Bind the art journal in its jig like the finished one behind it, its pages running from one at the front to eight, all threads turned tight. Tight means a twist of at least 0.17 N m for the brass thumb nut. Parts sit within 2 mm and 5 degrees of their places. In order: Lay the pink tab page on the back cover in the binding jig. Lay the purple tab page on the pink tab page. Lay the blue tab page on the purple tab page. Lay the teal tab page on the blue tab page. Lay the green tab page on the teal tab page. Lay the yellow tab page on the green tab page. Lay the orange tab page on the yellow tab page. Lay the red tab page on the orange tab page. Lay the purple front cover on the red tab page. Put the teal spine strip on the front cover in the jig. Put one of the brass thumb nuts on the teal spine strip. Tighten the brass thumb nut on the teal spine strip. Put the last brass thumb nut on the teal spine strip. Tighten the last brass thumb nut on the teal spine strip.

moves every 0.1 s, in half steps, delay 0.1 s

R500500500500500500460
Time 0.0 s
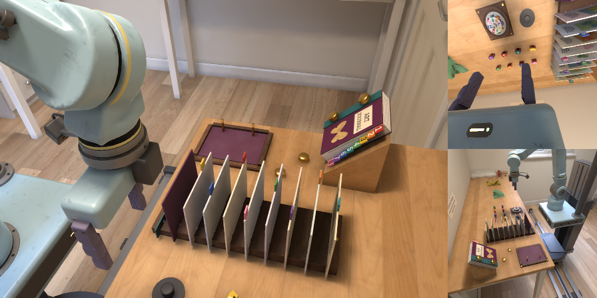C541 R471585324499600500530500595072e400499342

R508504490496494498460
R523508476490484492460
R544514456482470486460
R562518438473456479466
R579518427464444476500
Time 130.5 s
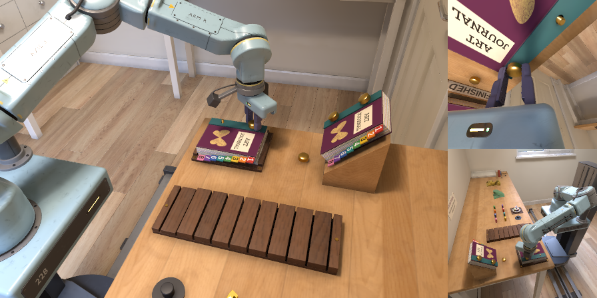C541 R514639434501600500448501586024e436561442

R500502500501500502500
hold
R499502498501500502510
R499502498501500502507
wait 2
R500500500500498500500
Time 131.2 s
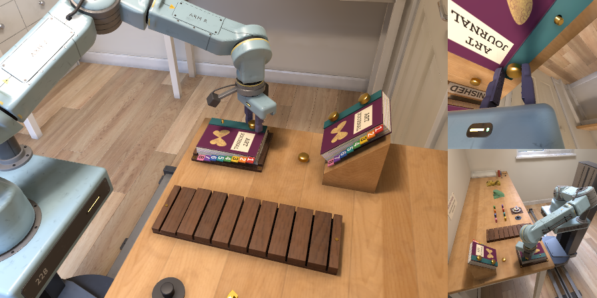C541 R513639434500600500449500586031e437561441

R497500499500480500500
R493500500499456498500
R492500498499434498500
R492498495500418500500e494496501
R495500492502410499500
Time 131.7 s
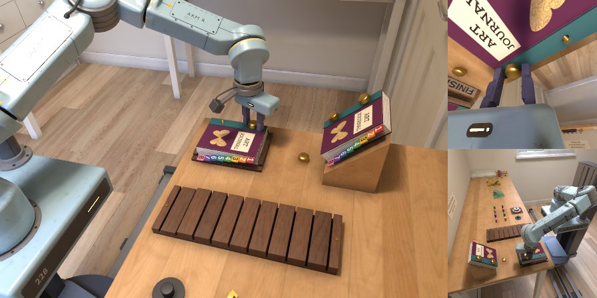C541 R512639433500600500415500553031e435560442

R495500489502408499500
R497498488500410500500e506474482
R502498487499408498500e512466474
R503500489499406498500
R504500491500404500500
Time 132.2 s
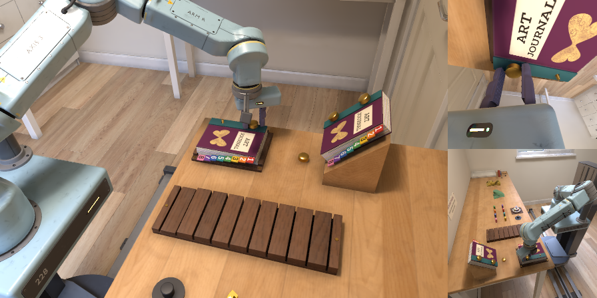C541 R511639430500600500405500468031e437554437

R505500490500404500500
R508500490502404499500
R510500494502404499500
R513500494499400498500
R514498496499400498500
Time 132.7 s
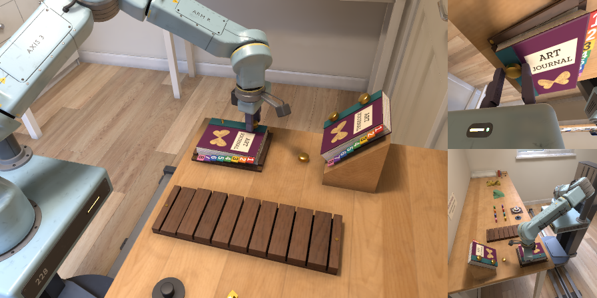C541 R514639428500600500469500405031e440552433

R513498499500402500500
R513500502500398500500
R511500503500396500500e511500488
R511500507500398500500
R510500508500396500500
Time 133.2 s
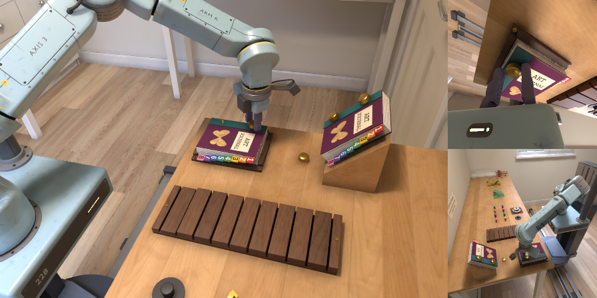C541 R517639429500600500561500421031e444551429

R508500509502394499500
R506500513502392499500
R504500514499392498500
R502498515499390498500
R498498513499392498500
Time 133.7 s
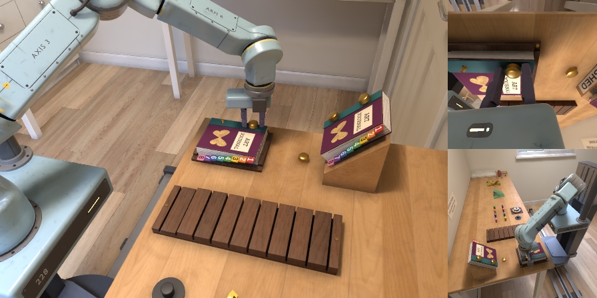C541 R519639432500600500599500512031e447549425

R495500510500394500500
R491500512500396500500
R492500510499396498500
R490500506499406498500
R490500499500424500500
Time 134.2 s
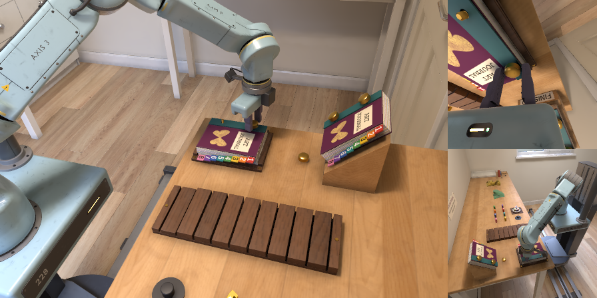C541 R517639435500600500545500589031e448545420

R493500497500450500469
R497500499500478500500
hold
hold
R500500500
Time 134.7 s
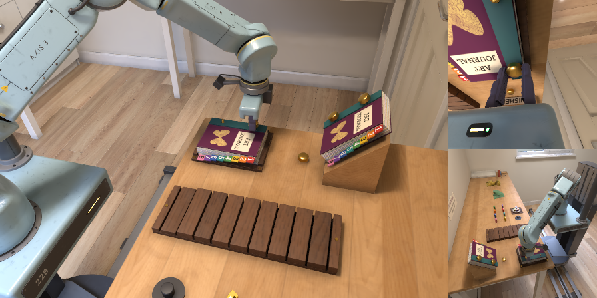C541 R516639434500600500524500597024e449544418

hold
R500500500500514500500
R503500498500538500500
R505500497500566500500
R507500496500588500500
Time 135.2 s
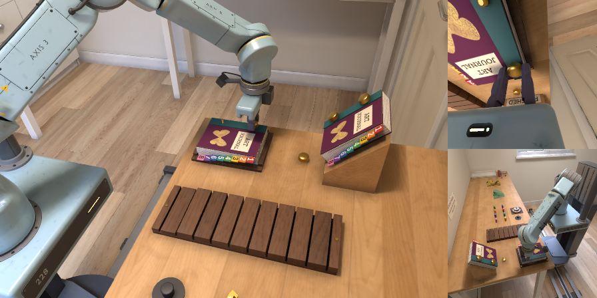C541 R516639434500600500550500587024e448545420

R507500493501600502500
R506500491501604502500
R505500492501604502500
R502500492501604502500
R501500490501604502500
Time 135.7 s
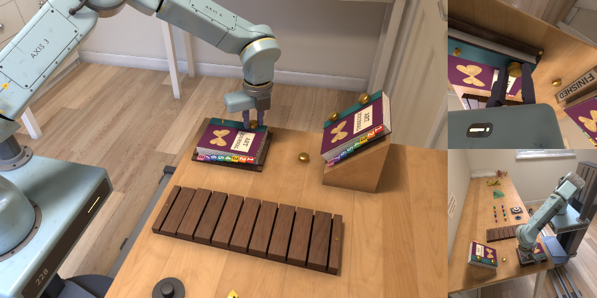C541 R518639432500600500600500506024e446548425

R498502489501604502500
R496502490501606502500
R495502492499604503500e489512521
R493502493501602502500e489512521
R491502494501604502500
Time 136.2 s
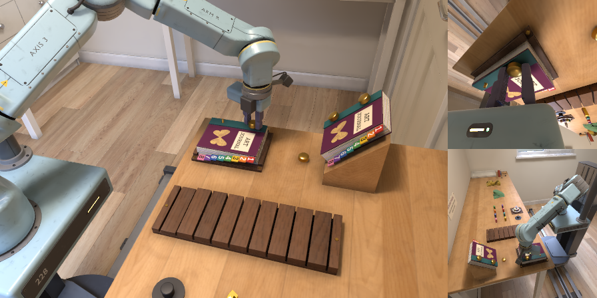C541 R517639429500600500560500420024e444551430

R491502496501604502500
R491502496501604502500e485514521
R490502499500600500500
R491502501500600500500
R492502503500600500500
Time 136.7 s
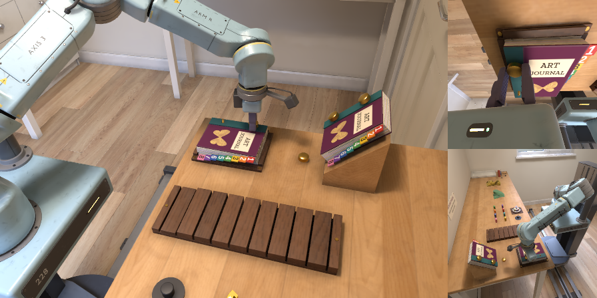C541 R514639429500600500467500406024e440553435

R493502504500598500500
R494502506501596502500
R494502506501596502500
R495502508499596503500
R498502508499594503500
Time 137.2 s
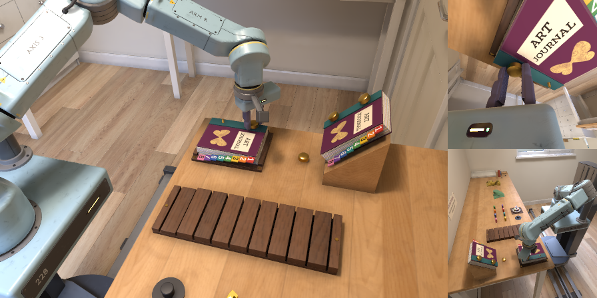C541 R512639431500600500405500469024e438555437

R498502508498596501500
R500502507498596501500e496516512
R503502508501596502500
R504502507501596502500
R504502507499592503500e500520512
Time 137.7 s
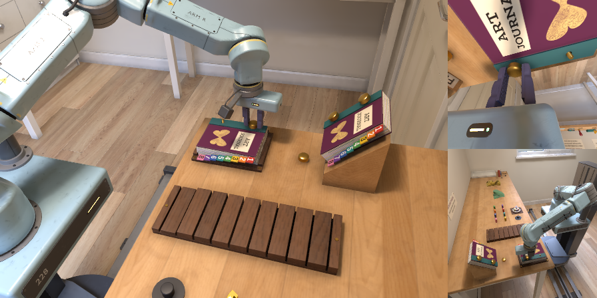C541 R513639433501600500418500557023e436558440

R503502505499576503500e502520511
R504502502501554502500
R501502502501528502500
hold
hold
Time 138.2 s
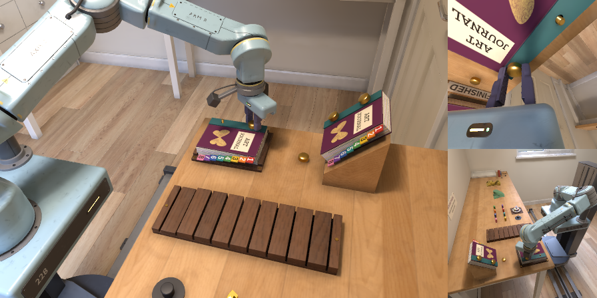C541 R514639434500600500449500586023e437561441

R500502500500500500510
R500502500500500500508
hold
hold
R499500498501498502500
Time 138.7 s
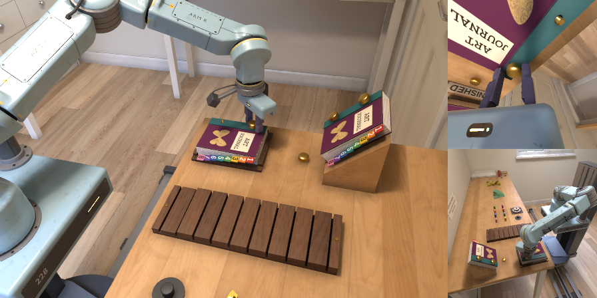C541 R513639434500600500449500586032e437561441

R497500499500478500500
R493500500500454500500
R492500498500432500500
R491500494500416500500
R494500490499410498500
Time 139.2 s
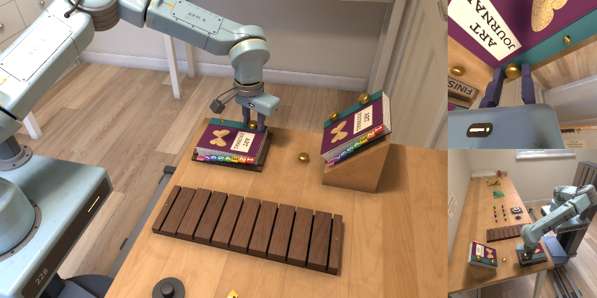C541 R512639433499600500414500552032e436559440

R497500488501408497500
R498500489500408500500
R500500488500408500500
R503500489502406499500
R504498488500404500500
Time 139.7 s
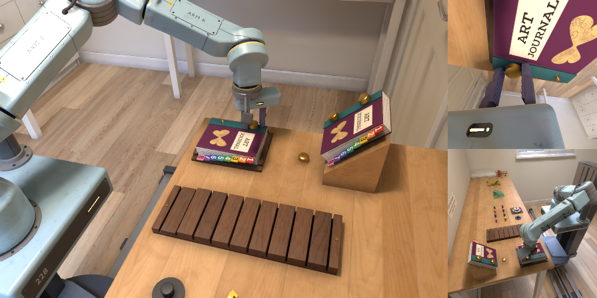C541 R511639430500600500406500467032e437555438

R508500490499404498500
R509500492501404497500
R509500492500402500500
R510498494500402500500
R512500497500400500500
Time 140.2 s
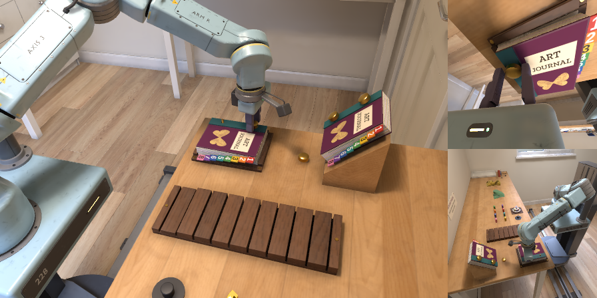C541 R514639428500600500471500404032e440553434

R513500499500400500500e513502490
R513500502502400499500
R512500504501396497500
R511498507499396498500
R511500510500396500500
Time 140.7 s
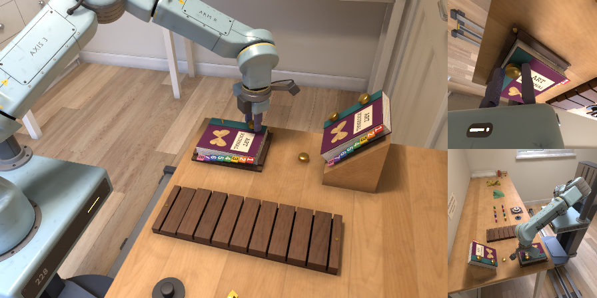C541 R517639428500600500555500417032e443552431

R509500511500396500500
R506498510499396498500
R503500512499396498500
R501500513500394500500
R498500513500396500500
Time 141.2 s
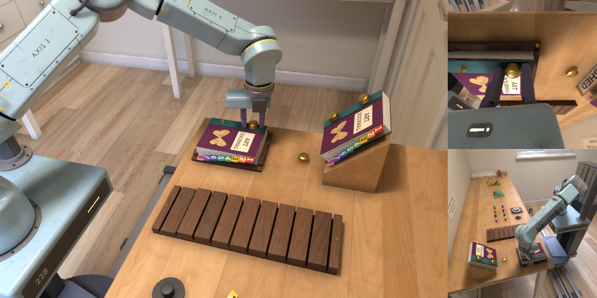C541 R519639432500600500599500511032e446550427

R494500513500396500500
R491500512500396500500
R492500510499396498500e499488491
R490498506499404498500e497488492
R489498502500420500500e500486488
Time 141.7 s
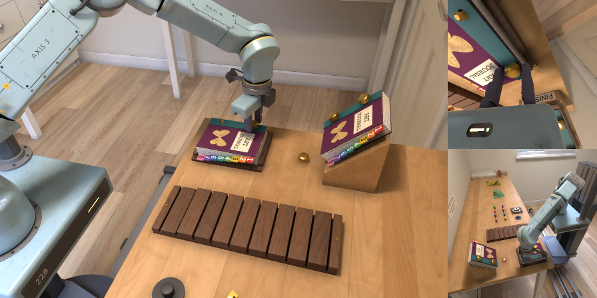C541 R517639435500600500547500588032e447547423

R493500497500446500469
R496502498500476500500
hold
hold
hold
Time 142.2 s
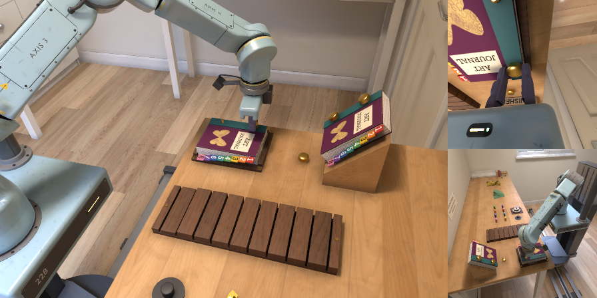C541 R516639434500600500524500597024e447545422

hold
R501500502500512500500
R503500501500536500500
R506500499500564500500
R508500495500588500500
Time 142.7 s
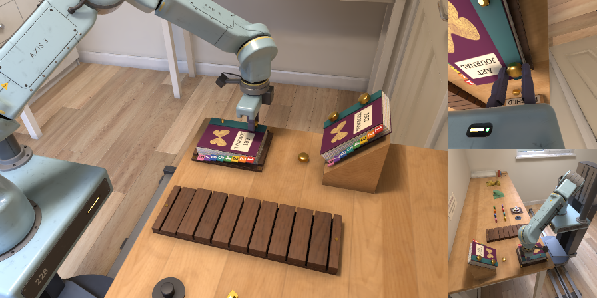C541 R516639434500600500549500587023e447547423

R507500493501600502500
R506500491501606502500
R505502490501606502500
R503502489500604500500
R501502490500606500500
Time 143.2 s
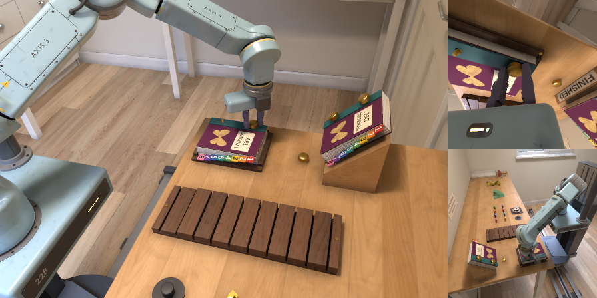C541 R518639432500600500600500507023e445550427

R498502489501606502500
R496502490501606502500
R495502492501606502500
R495502492501606502500e488514519
R493502493501606502500e487518525
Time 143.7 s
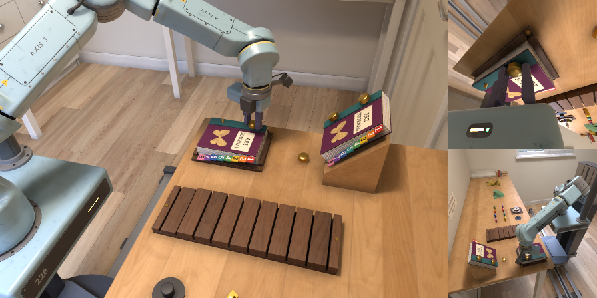C541 R517639429500600500559500419023e443552431

R492502495501602502500e487514520
R492502498500602500500
R490502499498602501500
R491502501500602500500
R492502503500600500500
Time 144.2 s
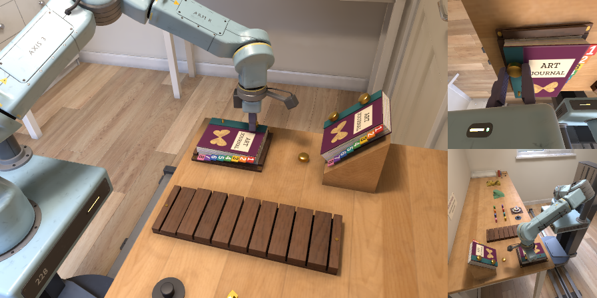C541 R514639429500600500467500406023e439555436

R493502504501600502500
R494502506501598502500
R494502506498598501500
R495502510498598501500
R497502511500596500500e496514512
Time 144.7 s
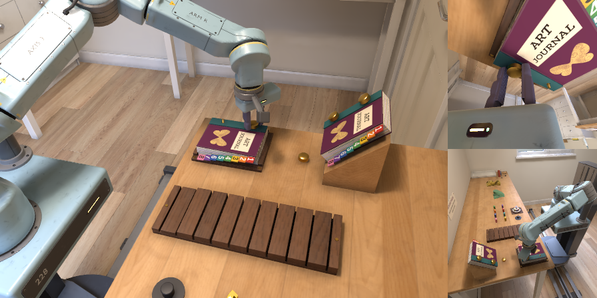C541 R512639431500600500405500469024e437556438

R498502508500588500500e495512510
R500502507500574500500
R501502506501554502500
R501502502501526502500
hold
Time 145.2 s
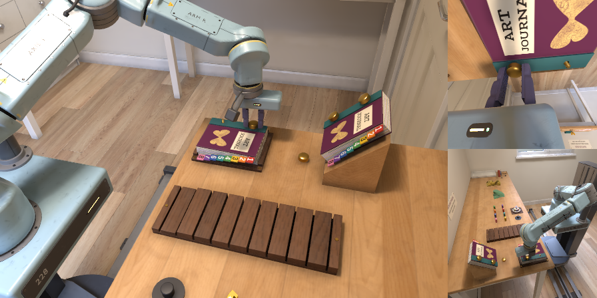C541 R512639432500600500403500525024e437558439

R500500500
hold
R500502500500502500510
R500502500500502500507
hold
hold
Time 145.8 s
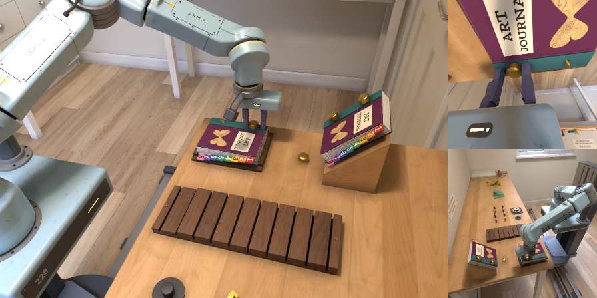C541 R512639432500600500404500526031e437558439

R500494500
R496484500
R497470499500490496511
R504460495500474493500
R519466481497456488500e496472486
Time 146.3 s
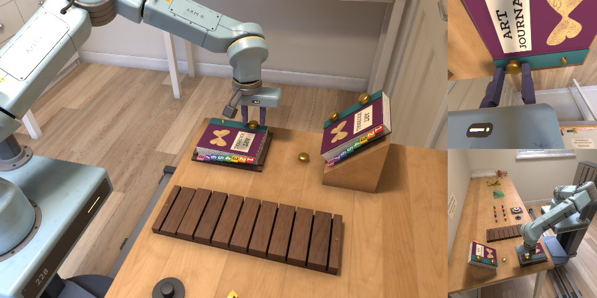C541 R512635432502600500402502521037e434554439

R534484464496438482500e514460465
R541498456495430480500e527450445
R543502455492428479500e531448436
R540504459489430479500e528464447
R540506461486432478500e522480463
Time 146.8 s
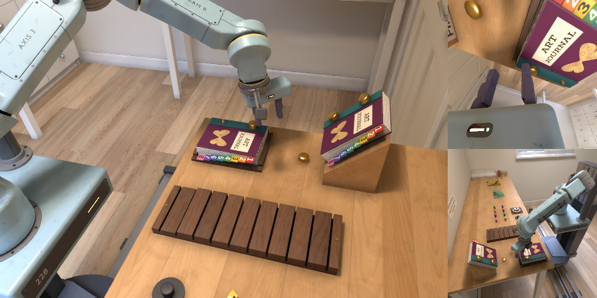C541 R521632422518598501410517461042e441543426

R538510460485432479500
R538512460480432479500
R538512460479436478500
R536514463477438479500
R538516462474438481500
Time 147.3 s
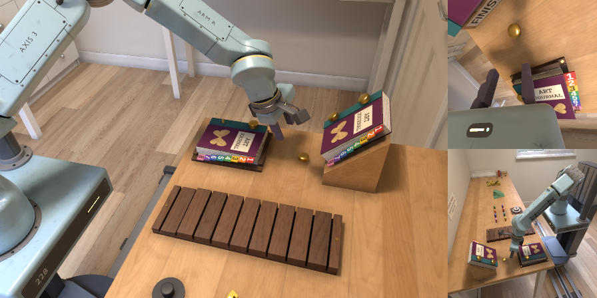C541 R532635411537593501455519413042e447540416

R535520469474440481500
R530524479475446483500
R525524487479460485500
R517522497488478491500
R510514501496490498500
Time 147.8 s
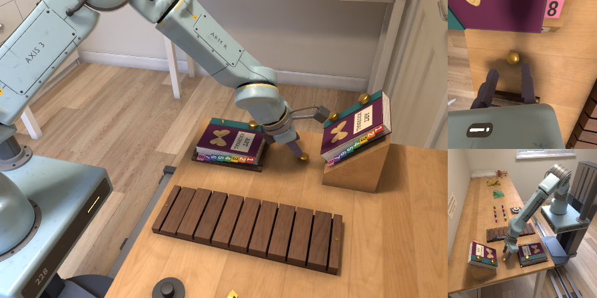C541 R540642405549587502501501400042e455541406

R506508501500496500500
hold
hold
hold
R503508501
R507518503
